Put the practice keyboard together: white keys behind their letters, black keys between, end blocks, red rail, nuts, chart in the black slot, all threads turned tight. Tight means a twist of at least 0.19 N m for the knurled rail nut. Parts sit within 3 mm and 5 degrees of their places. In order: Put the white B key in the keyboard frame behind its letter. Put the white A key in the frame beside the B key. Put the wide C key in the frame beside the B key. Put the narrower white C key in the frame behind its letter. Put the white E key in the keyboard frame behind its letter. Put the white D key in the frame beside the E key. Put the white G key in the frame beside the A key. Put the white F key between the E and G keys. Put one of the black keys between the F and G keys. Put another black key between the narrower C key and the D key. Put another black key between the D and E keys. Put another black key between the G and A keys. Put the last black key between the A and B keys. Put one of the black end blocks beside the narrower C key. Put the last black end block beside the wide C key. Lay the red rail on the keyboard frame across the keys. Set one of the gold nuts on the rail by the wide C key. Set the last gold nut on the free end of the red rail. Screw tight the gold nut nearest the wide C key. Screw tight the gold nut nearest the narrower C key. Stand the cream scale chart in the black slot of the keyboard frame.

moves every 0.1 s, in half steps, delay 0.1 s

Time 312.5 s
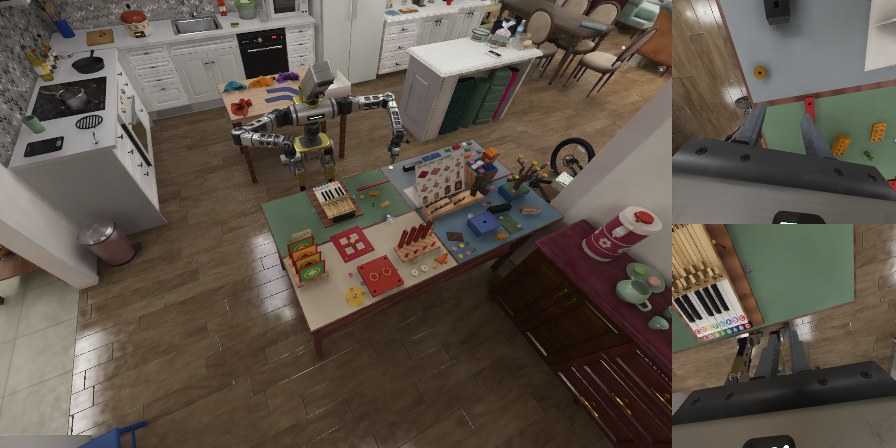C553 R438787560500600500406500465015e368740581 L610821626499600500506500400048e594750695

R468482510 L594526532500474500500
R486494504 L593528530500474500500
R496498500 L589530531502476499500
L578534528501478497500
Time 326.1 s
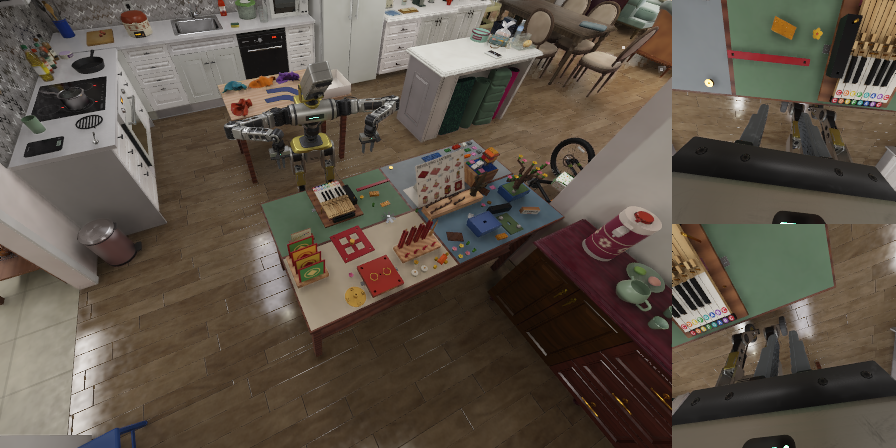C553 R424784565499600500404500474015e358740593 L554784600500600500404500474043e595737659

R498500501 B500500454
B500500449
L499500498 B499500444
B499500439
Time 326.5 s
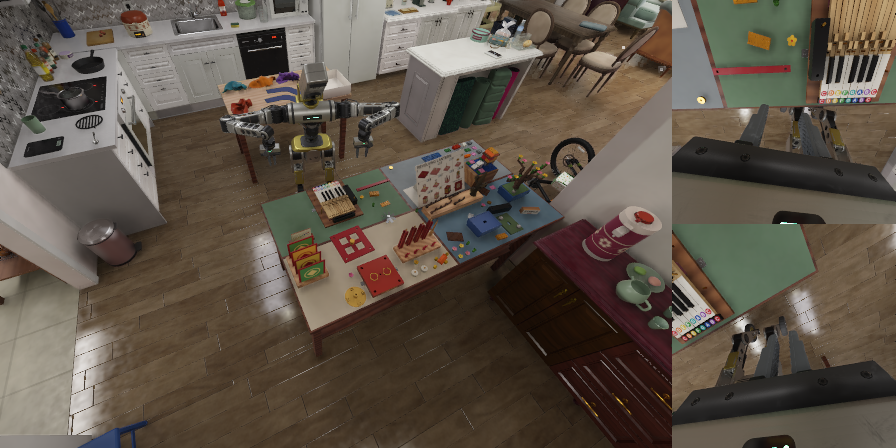C553 R408784573499600500401500489015e348740611 L542784588500600500401500489043e592737639

R498500501 B499500434
R498500501500502500500 B500500430
B500500426
R500500500 B499500423
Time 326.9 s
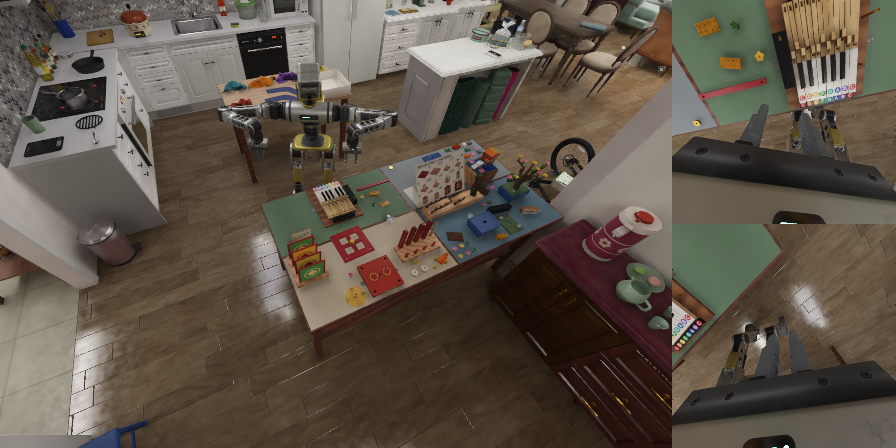C553 R389784588500600500401500511015e339740638 L524784573500600500401500510043e583737613

B499500421
L498500501 B499500419
B499500418
B499500417
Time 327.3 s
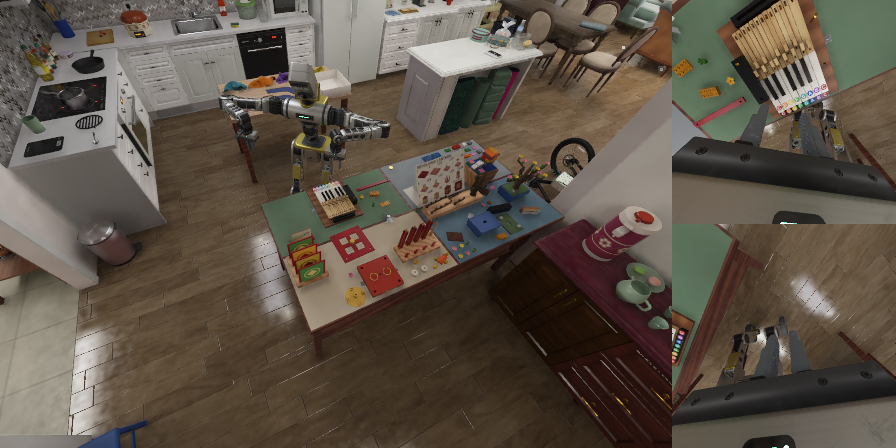C553 R372784609500600500406500535015e335740670 L499784562500600500406500534043e566736586

B499500417
B499500417
B499500418
B499500420
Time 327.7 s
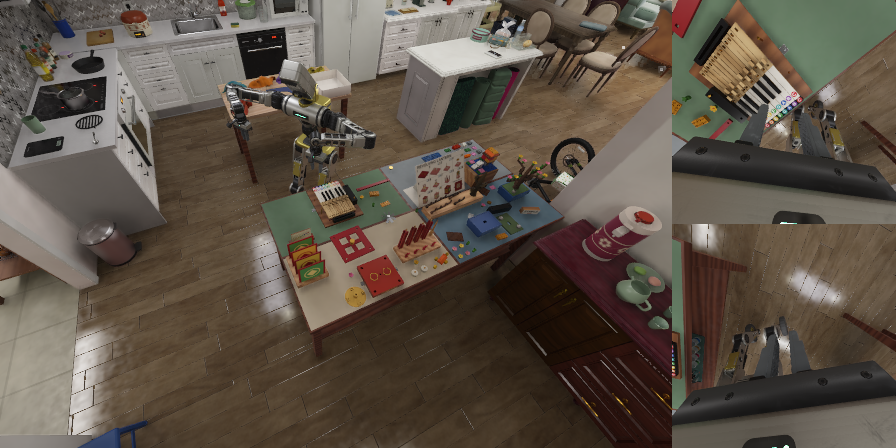C553 R360784635500600500418500558015e340740703 L471784558500600500418500557043e543736564

B499500422
B499500424
B500500427
B500501431
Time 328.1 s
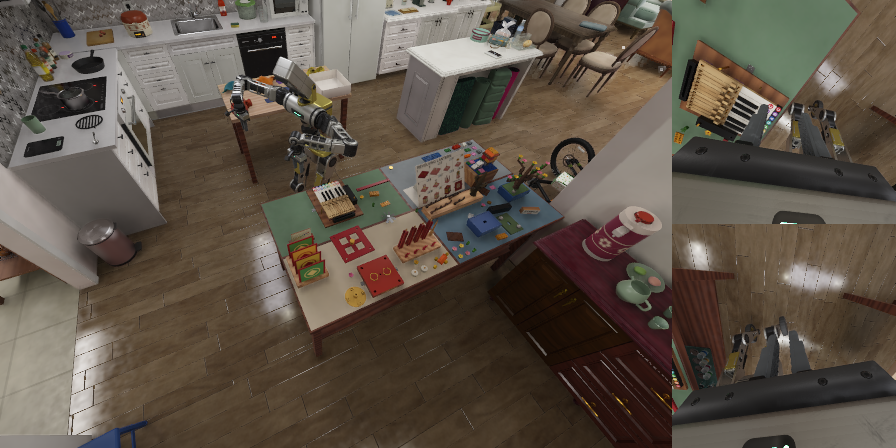C553 R356784661500600500434500575015e352740732 L445784560500600500433500574043e516736549

B499501435
L502500499 B499500440
B499499445
B500500450
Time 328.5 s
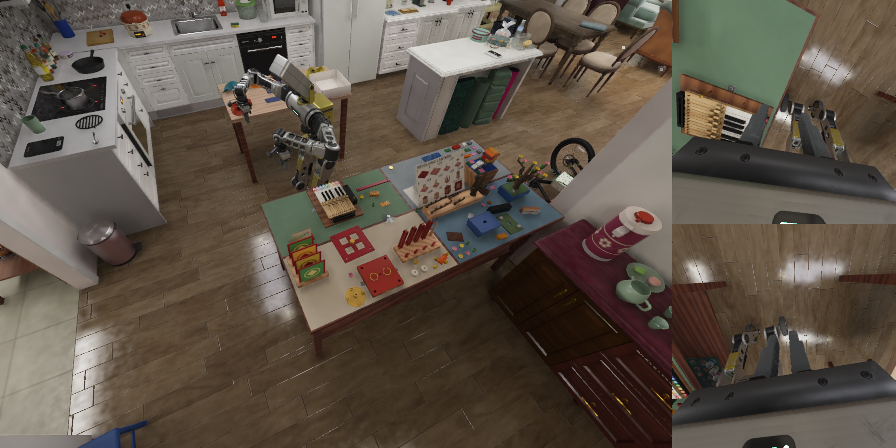C553 R357784682500600500449500586015e366740752 L426784566500600500448500586043e494737542

B500500456
R501500497 L502500499 B500500462
B499500468
B499500475
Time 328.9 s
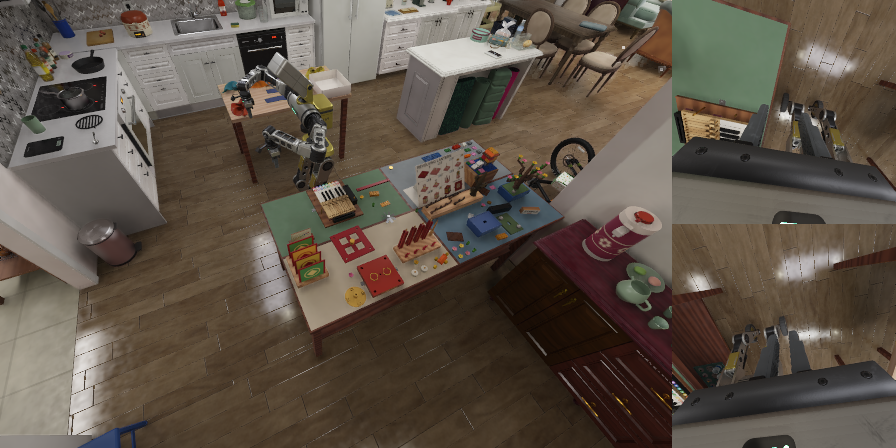C553 R359784695500600500460500592015e377740764 L414784572500600500459500591043e478737540

L502500499 B500500482
R499500498500498500500 B500500488
B501500495
B506500498
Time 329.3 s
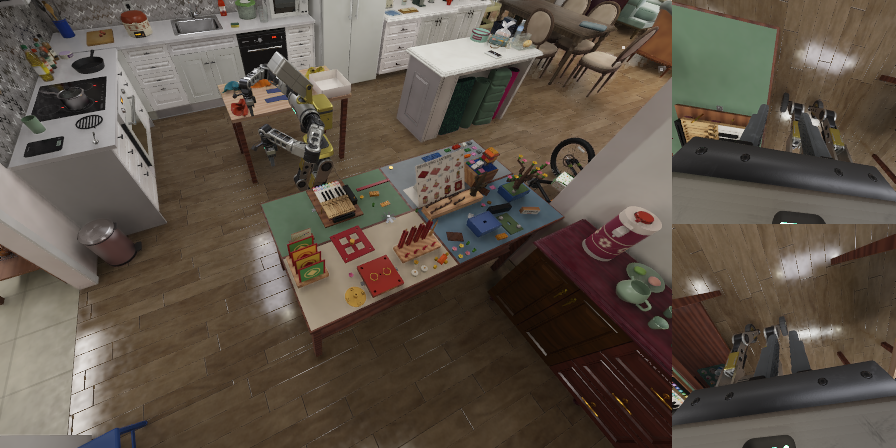C553 R360784699500600500463500593015e381740767 L410784574500600500463500593043e473737539

B516500497
B528500493
B540500490
B549499488
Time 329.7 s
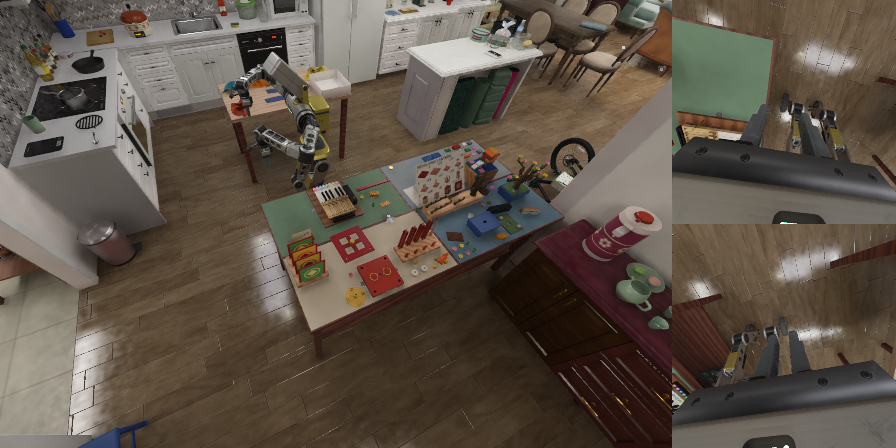C553 R350783697500600500464500593015e372740764 L398783571500600499464500593043e461737535

B556499487
B561499486
B564499485
B563499485
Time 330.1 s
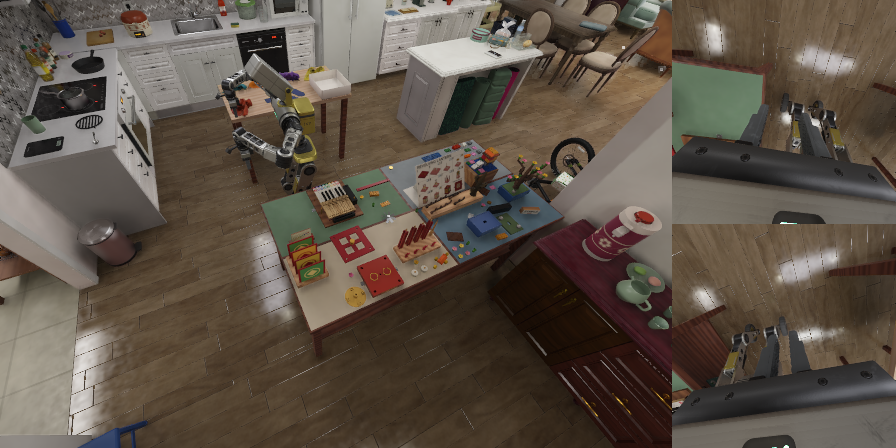C553 R327784693500600500468500595015e351740759 L369784564500600500468500595043e430737526

R500500500 L500500500 B560500485
B554500487
B547499489
B538499491
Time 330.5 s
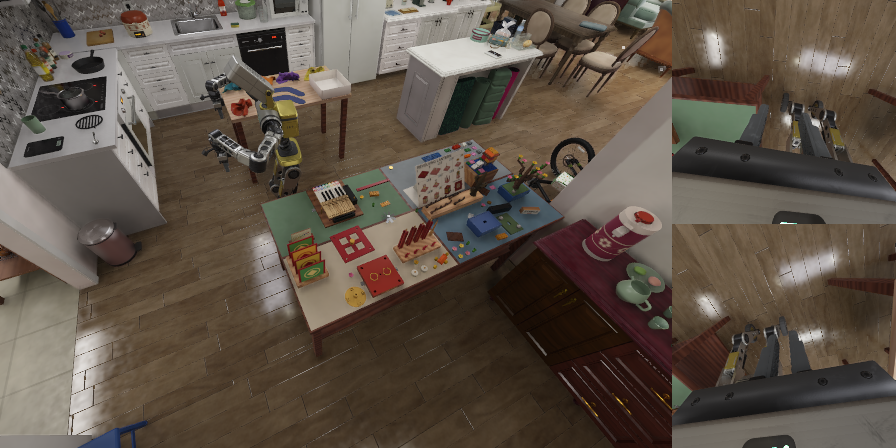C553 R305784689500600500472500596015e332740755 L342784559500600500472500596043e402737519

B527500493
B514500496
B504500500
B502500503
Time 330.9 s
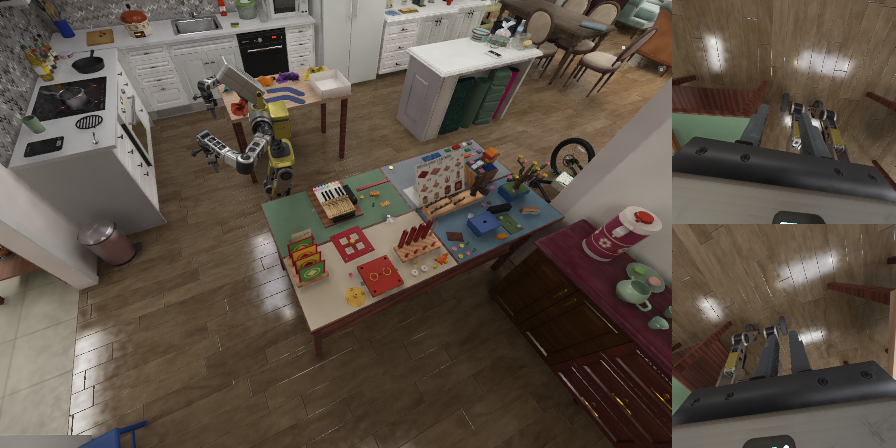C553 R298784689500600500474500596015e326740754 L334784558500600500474500596043e392737517

B506500505
B511500508
B515500511
B518500514
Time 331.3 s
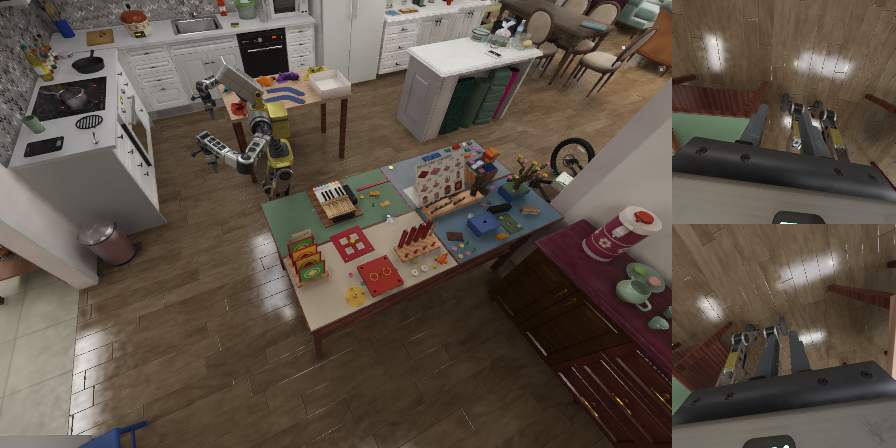C553 R293784685500600500471500596015e320740751 L332784556500600500471500596043e392737516

B522500516
B526501519
B529501522
R499500498 B532501525
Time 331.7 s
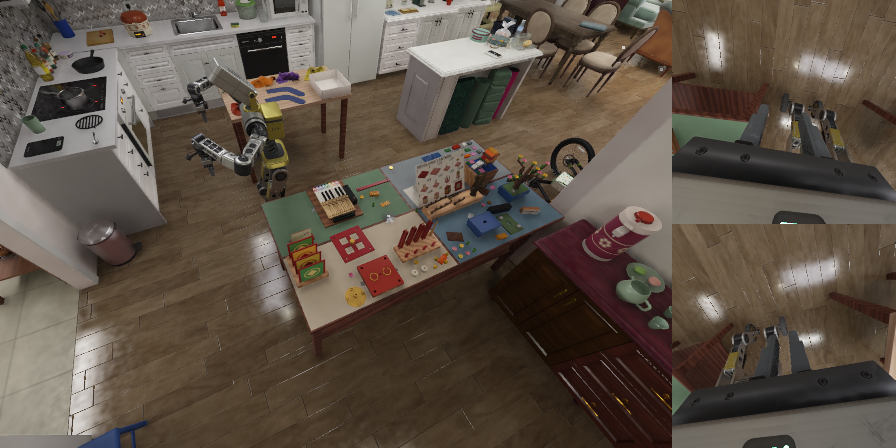C553 R281784676500600500466500594015e304740743 L327784549500600500466500594043e389737512

L502500499 B535501527
B538501529
R499500498 B541501532
B545501535
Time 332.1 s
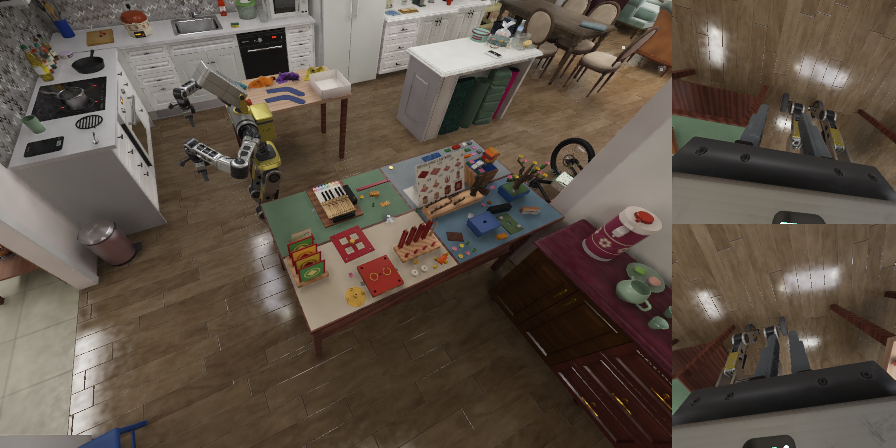C553 R263783660500600500458500591015e279740729 L320783537500600500458500591043e385737507

B548502537
B550502538
B553502541
B556502543
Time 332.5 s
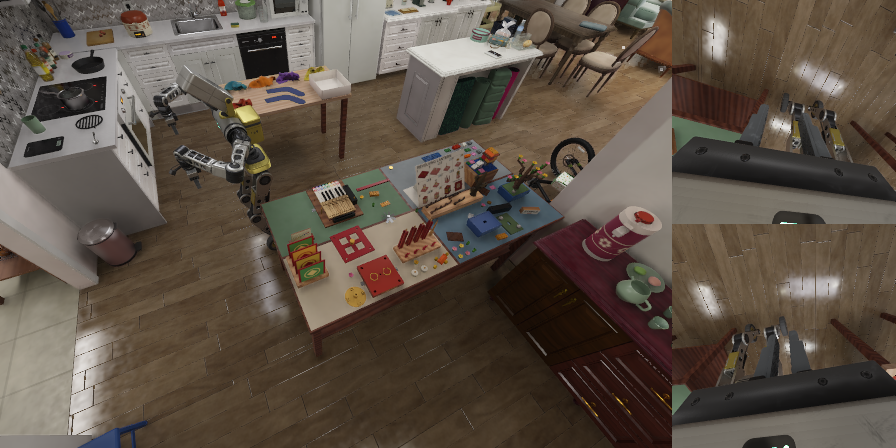C553 R242783636500600500447500585015e250740707 L313783522500600500447500585043e381737499

B558502545
B560502546
B562503548
B565503550
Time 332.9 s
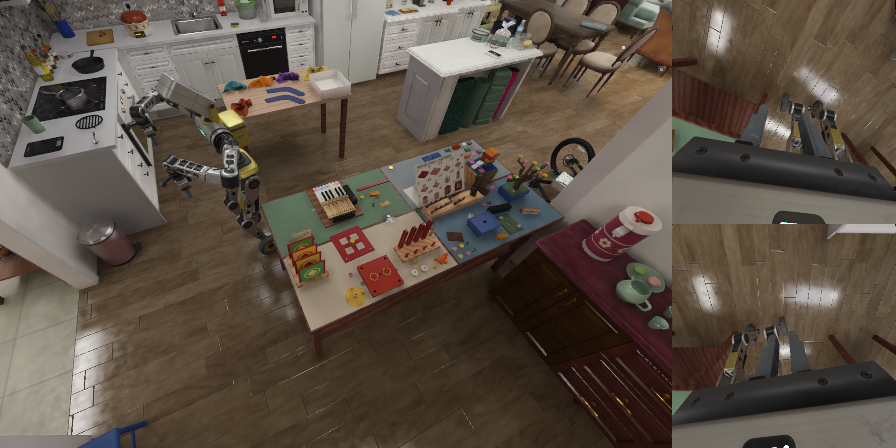C553 R220783605500600500436500577015e218740676 L307783502500600499436500577043e377737489

B567503551
B568503552
B569504554
R502500499 B571504555
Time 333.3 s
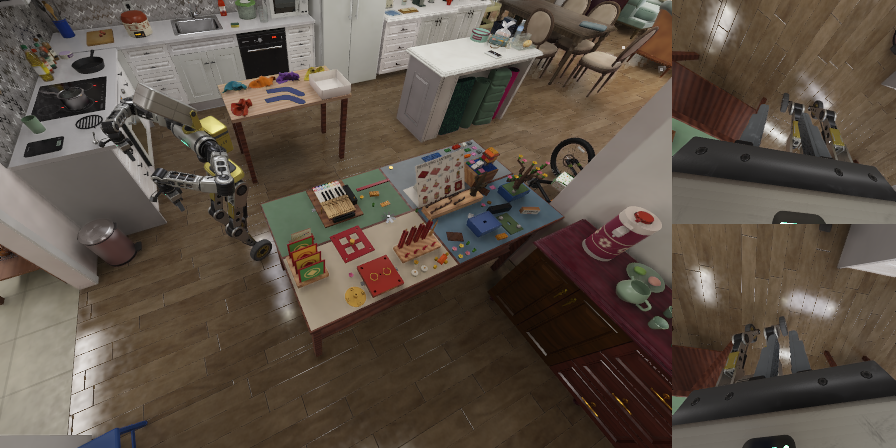C553 R200784566500600500424500565015e187740636 L303783478500600500424500565043e375737477

B572504556
B573504556
B573504557
B574504557
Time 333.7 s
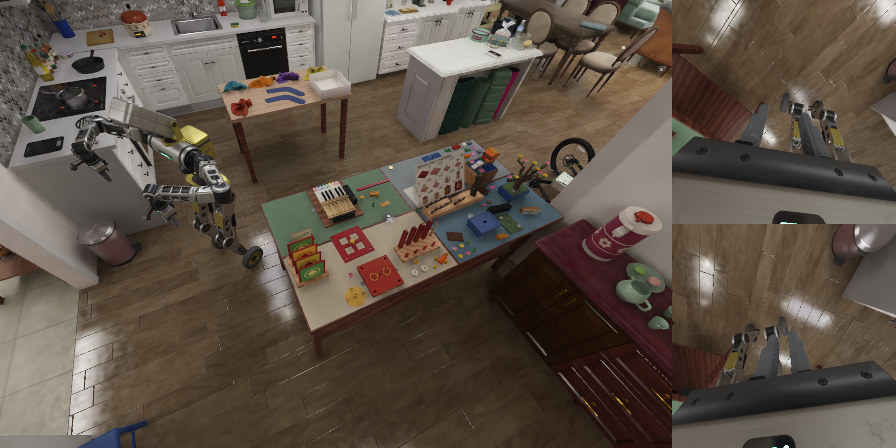C553 R187784522500600500414500551015e162740588 L303783453500600500414500551043e374737464

B575504558
B575504558
B575504558
L503500501 B575504558
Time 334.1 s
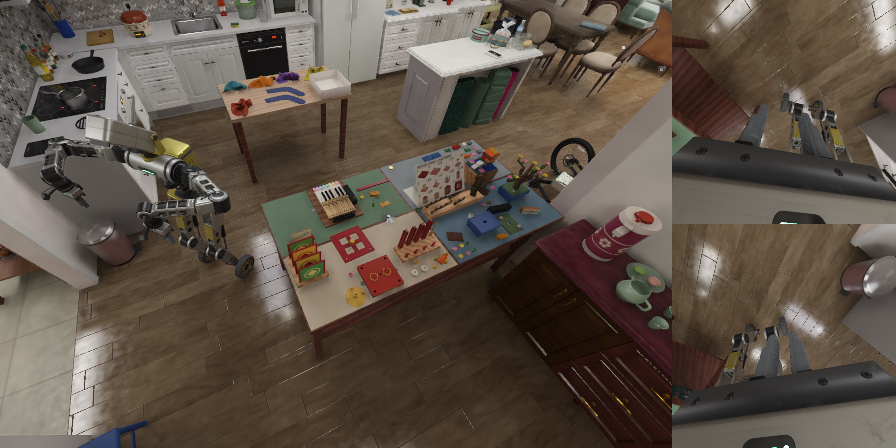C553 R182784474500600500406500535015e145740535 L308783427500600500406500535043e376737450

B575504558
B574504557
B574504557
B573503556
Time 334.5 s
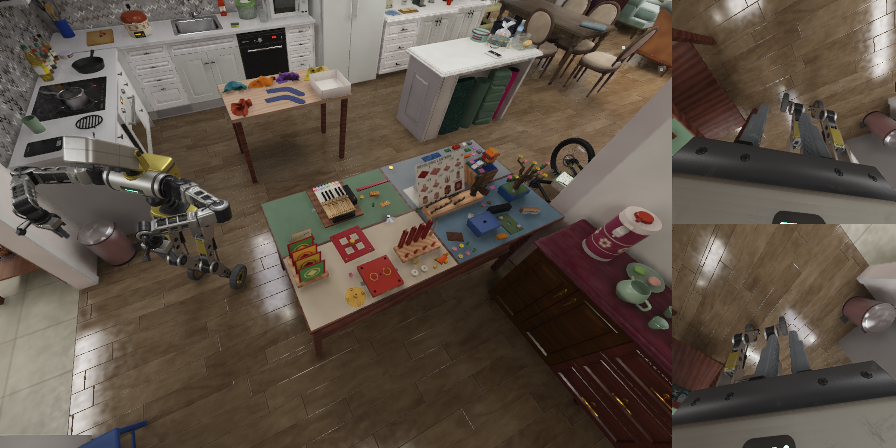C553 R185784427500600500402500518015e138740480 L318783403500600500402500518043e381737438

B572503555
B570504555
B569504554
B568503552
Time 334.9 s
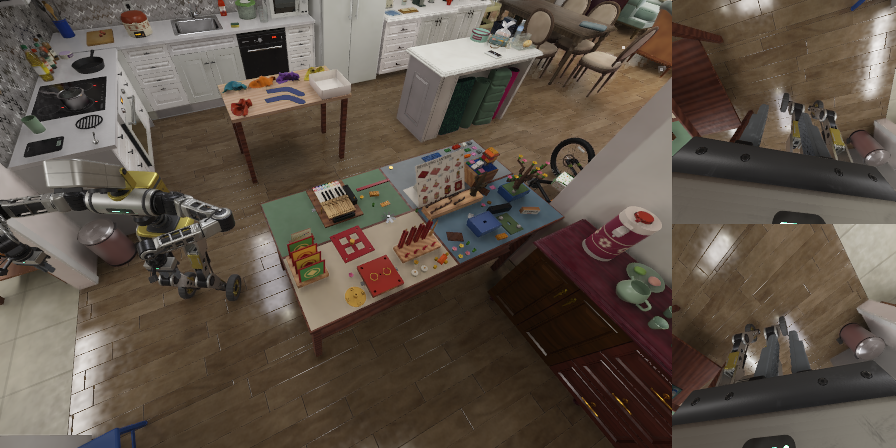C553 R196784383500600500400500501015e141740427 L331783382500600500400500501043e387737427

B566503551
B564503550
B562503548
B560502546
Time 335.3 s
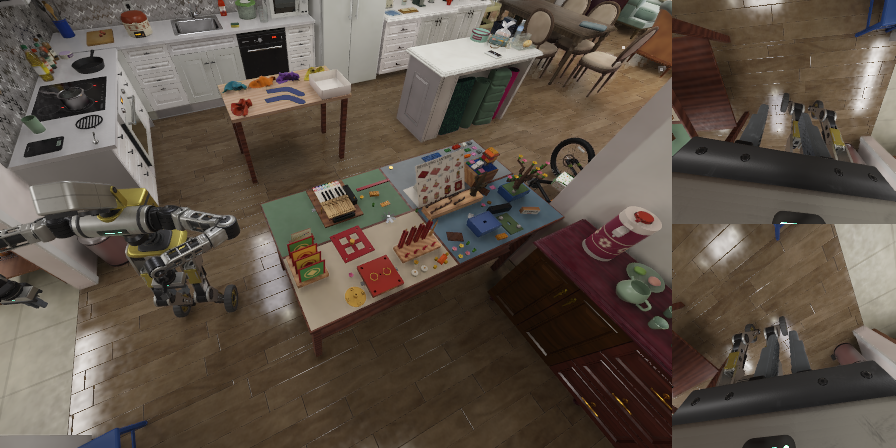C553 R212784345500600500401500486015e150740381 L345783364500600500401500486043e394737418

B558502544
B555502543
L500500500 B553502541
B550502538
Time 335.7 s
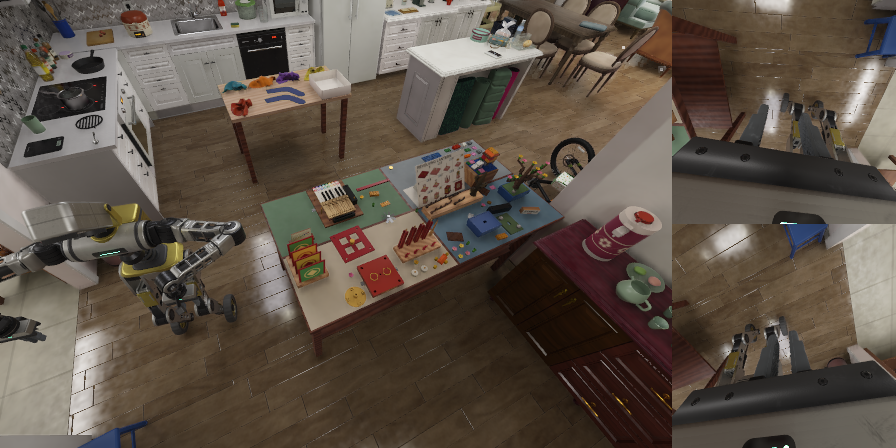C553 R230784314500600500404500473015e164740342 L360783351500600500404500473043e401737410

B547502536
B544501534
B541501532
B538501529
